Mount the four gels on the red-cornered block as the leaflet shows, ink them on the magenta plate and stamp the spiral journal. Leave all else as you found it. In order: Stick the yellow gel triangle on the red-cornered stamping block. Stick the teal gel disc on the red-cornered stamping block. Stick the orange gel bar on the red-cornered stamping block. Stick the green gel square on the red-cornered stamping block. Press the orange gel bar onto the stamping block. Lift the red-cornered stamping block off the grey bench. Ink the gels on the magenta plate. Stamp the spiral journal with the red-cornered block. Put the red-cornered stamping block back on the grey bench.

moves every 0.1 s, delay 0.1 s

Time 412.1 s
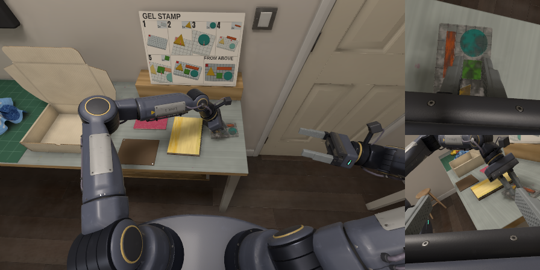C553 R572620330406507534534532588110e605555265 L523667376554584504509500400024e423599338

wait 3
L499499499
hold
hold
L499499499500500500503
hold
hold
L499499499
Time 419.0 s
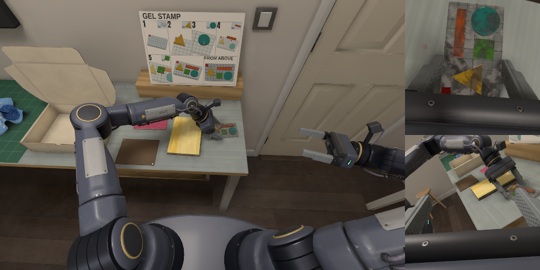C553 R572620330406507534534532588110e605555265 L516670378559581505509500400075e416604336

L499499500500500500490
L499499500500500500490
L499499499500500500490
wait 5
R497499502499500501486 L500495500
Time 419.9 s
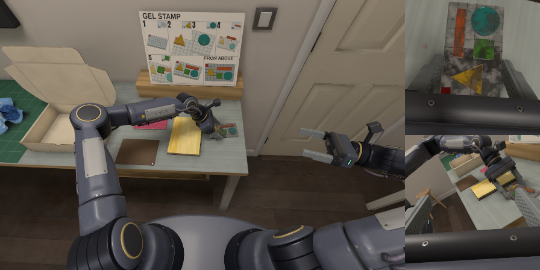C553 R572620330406507534534532588110e605555265 L516670378559581505509500400075e416604336

R495498505499500503500 L500491500
R491497510498500506500 L499482499499499498500
R488497515496500508500 L498475498498498495500
R485496519495501510500 L497472498497496491500
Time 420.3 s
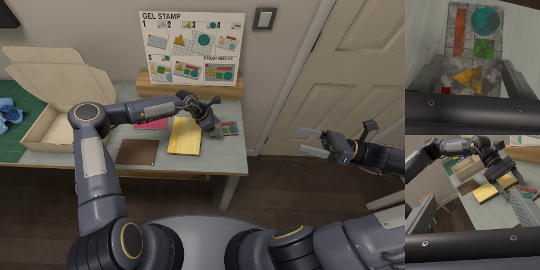C553 R570619333406504534533535588097e606557266 L516667378559581505509499400075e415603336

R485496519495501510500 L497474498495494487500
R484496519495501511500 L497477497494492484500
R485497519495500510500 L497479497494492484500
R485496520495500510500 L496479497494492484500
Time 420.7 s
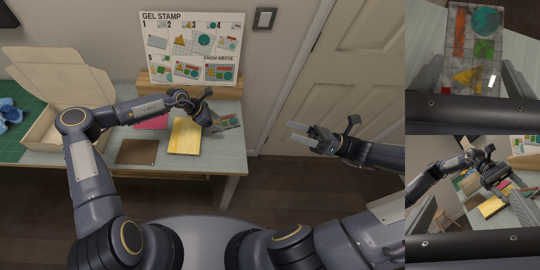C553 R564618342407491535527547584096e609562272 L515656377573569506518489402075e408605333

R485496520496501510500 L496479497494492483500
R485496520496501511500 L496478497494492483500
R486497519495501511500 L496478497493492483500
R487497519495500510500 L495479498494492484500
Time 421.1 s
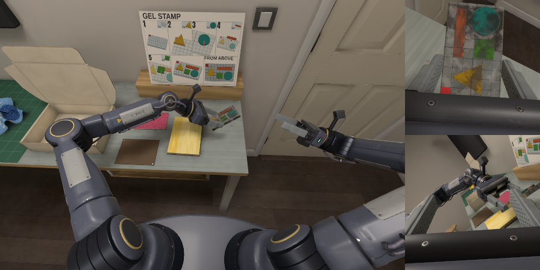C553 R558617350409479536519556581096e612568278 L514648376585551509525476406075e399612328

R487497517495500509500 L495481498494492485500
R490497513497501507500 L496485498496494489500
R494498508498501505500 L498490498497497493500
R497498504 L499495499499499496500
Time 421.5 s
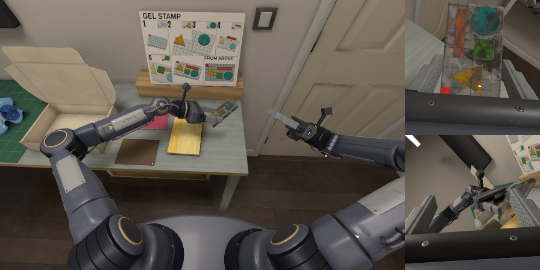C553 R554616357412471537513562577096e613573284 L512641376592537515528465411075e393618324

hold
R499499499
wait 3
R500499498 L500499498
L501499498
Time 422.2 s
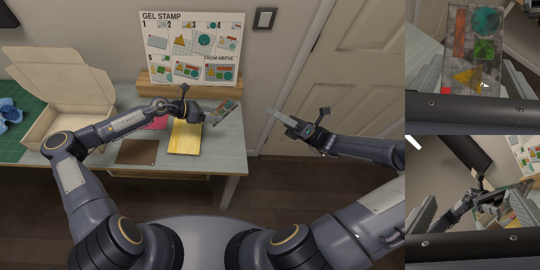C553 R553616358413470538512563577096e613574285 L512641376593534515528463411075e393620323

R499499498
hold
hold
hold
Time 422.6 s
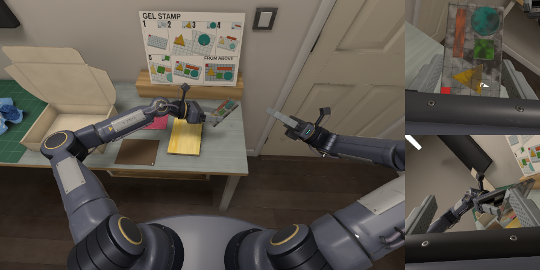C553 R553616358413470538512563577096e613574285 L512641376593534515528463411075e393620323

R496498501500500501500 L499496499499499497500
R492497504499500503500 L499492499498497495500
R485496509497500505500 L498486498497495491500
R480496513496500507500 L498481497496494487500
R476495515496500509500 L498478498494492484500
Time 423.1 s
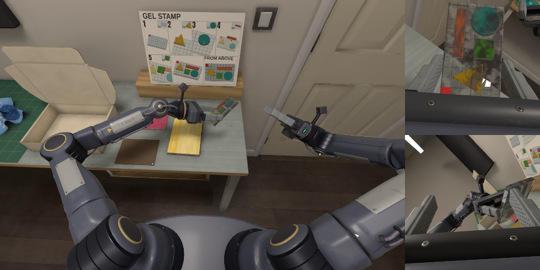C553 R550615360414467539509565576096e613575287 L512638376594528518529459413075e391622322

R474495517496501509500 L498477498494492483500
R474494517496501509500 L497476497494492484500
R475495517496501509500 L497476497494492484500
R475495516496500509500 L497477498494492483500
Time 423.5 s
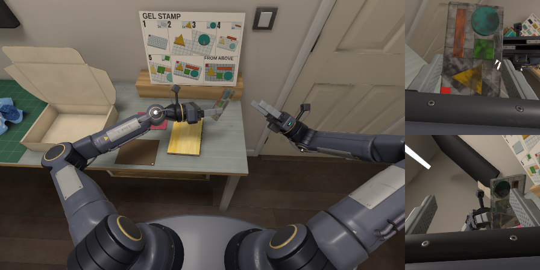C553 R542614366418460541502569572096e612580294 L512630375596511526528447420075e389630318

R475495516495500509500 L497477498494492483500
R475495516495501509500 L496477498494492484500
R476495516496501509500 L497477497494492484500
R475495515497501508500 L497480498495492485500
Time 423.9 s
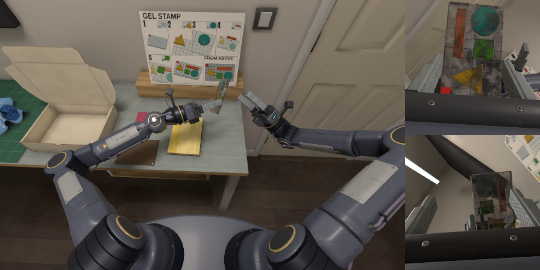C553 R531612373424452544493573568096e609587302 L510621375593492536523434428075e388637315

R473494513497501507500 L497482498496494487500
R471494508497500504500 L498488498497496491500
R471495503498500502500 L499493498
R475495499 L500496498500499498500
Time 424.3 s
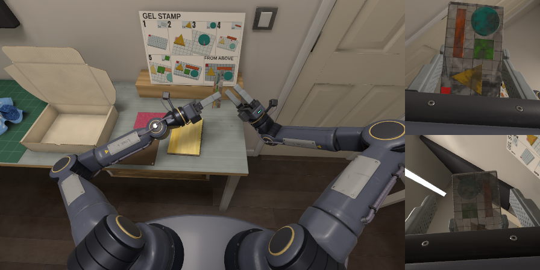C553 R519610380430446547485575564096e605592309 L509613374585478547515425436075e389642314

R479496498 L500498499
R487496498
R492497499
R496498499
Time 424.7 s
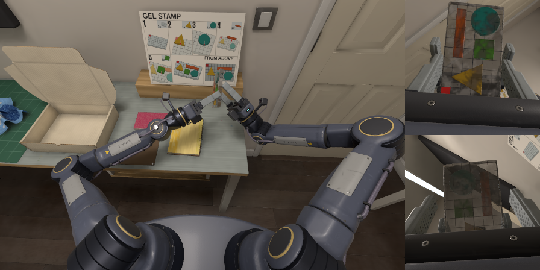C553 R511608380430446547485576563096e602593313 L509613374585476548515424436075e390642314

hold
hold
hold
R500500499501500500460
R500500499501500500460
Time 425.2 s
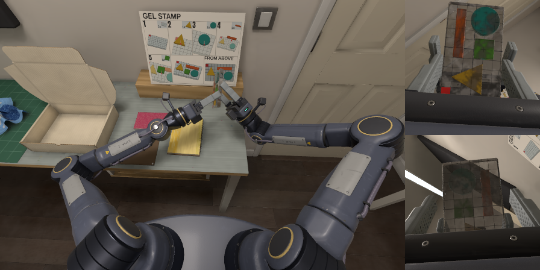C553 R510608380430446547485576563096e601593313 L509613374585476548515424436075e390642314

R500499499500500500460
hold
R500499498500500500460
R500500498500500500460
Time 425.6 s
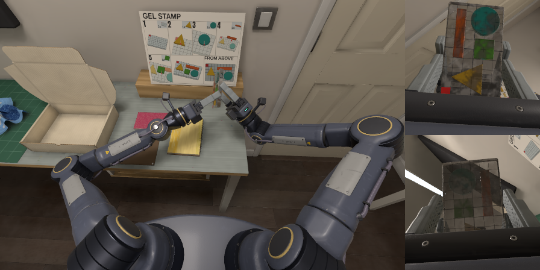C553 R510608380430446547485576564076e601593313 L509613374585476548515424436075e390642314

R500500499500500500490
R500499499500500500490
R500499499500500500490 L500498499
hold
hold
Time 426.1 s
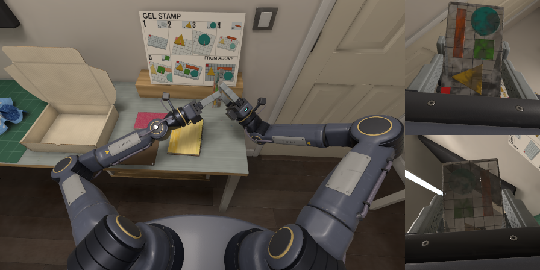C553 R510608380430446547485576564076e601593313 L509613374585476548515424436075e390642314

hold
hold
hold
L500499499500500500519
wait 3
